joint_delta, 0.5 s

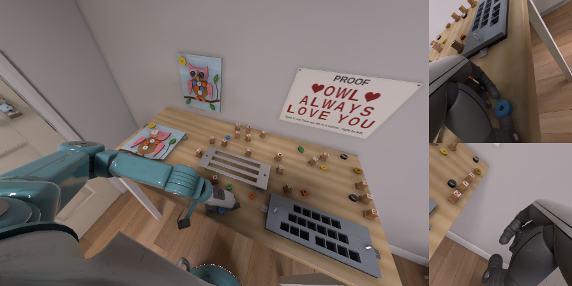R joints 82 122 -80 136 73 -47 34, 330 -473 166, 0 0 -100, 99 -17 0, 9, tips 18 29 106, 18 64 108, 7 43 74. L joints 56 49 -83 134 36 -56 27, 332 76 2, 0 0 -100, -48 88 0, 17, tips 17 -25 107, 17 -69 108, 6 -43 74. Torso joints 264. Base. Head 23 46. Camera 160 31 520, 64 27 -72, 39 -92 0

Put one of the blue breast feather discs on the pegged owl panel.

R500500500500500500500501t500500500i501500500m500500500 L496500499496495505499493t500495500i500505500m500500500 E500500
